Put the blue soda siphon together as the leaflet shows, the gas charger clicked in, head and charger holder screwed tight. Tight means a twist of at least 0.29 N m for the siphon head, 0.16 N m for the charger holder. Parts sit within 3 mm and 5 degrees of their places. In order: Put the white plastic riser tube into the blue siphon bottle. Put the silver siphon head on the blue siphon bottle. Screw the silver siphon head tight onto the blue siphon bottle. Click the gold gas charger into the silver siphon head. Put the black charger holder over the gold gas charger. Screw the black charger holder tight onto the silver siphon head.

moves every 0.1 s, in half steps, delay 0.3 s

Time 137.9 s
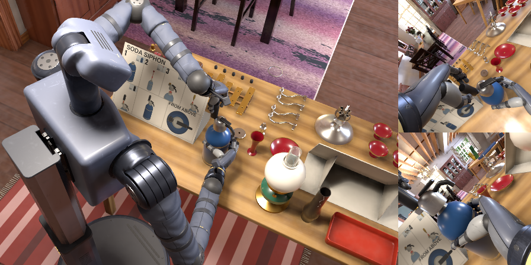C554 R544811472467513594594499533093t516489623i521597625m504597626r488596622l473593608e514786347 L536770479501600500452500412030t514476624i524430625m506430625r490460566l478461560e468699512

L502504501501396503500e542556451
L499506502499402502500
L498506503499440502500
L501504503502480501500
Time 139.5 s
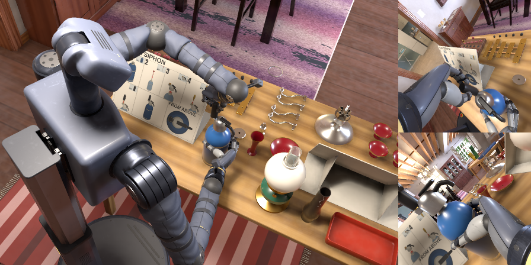C554 R544811472467513594594499533093t516489623i521597625m504597626r488596622l474592608e514786347 L536770479500600500541500409018t517469624i524437624m506436625r490460563l479461557e481709498

L499502502500604500500t500477492i498510497m500513496r500500497
L499504502497604501500t500474490i498512496m500514494l500500498
L499504502497604501500t500471488i498513495m499515493r500499497l500500498
Rr500496501l499501500 L499504502498604499500t501469487i498514495m499516493l500500498e427484562
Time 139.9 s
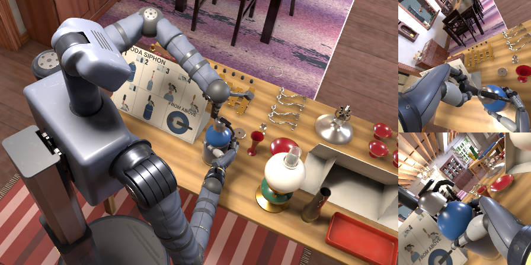C554 R544811472467513594594499533093t516489623i521597625m504597626r488596622l474592608e514786347 L536770479500600501477501403018t517470624i524437625m506436625r490460561l479460554e474700507

L499504502498604499500r500499498l500499498
L499504502498604499500t500470487r500499498e424488551
Rr500496500l500498501 L499504502498602499500
L499504502498588499500
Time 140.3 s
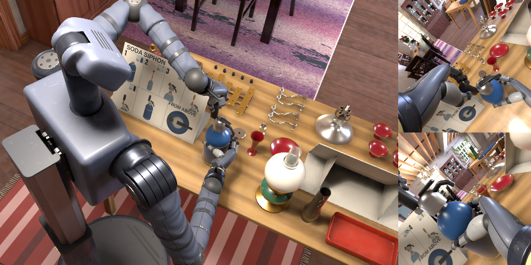C554 R544811472467513594594499533093t516489623i521597625m504597626r488596622l473593608e514785347 L536770479499600500415499447018t517470624i524437625m505436625r490459558l479460552e459698519

L501504503498572499500r499499499l500499499
L501504503497566501500
L501502503497562501500
L501502503498560499500
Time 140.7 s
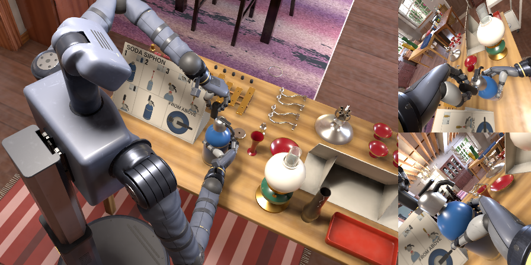C554 R543811472467513593594499533093t516489623i521597625m504597626r488596622l473593608e514786347 L535770479499600501401499511018t516469624i524437625m505436625r490458556l479459551e449697525

L501502503498560499500e495550509
L501502503500566500500t498476491i498510497m500513494r500499500e503584506
L501502503500578500500t498480493i499508498m500512495e515592495
L501504503499586502500
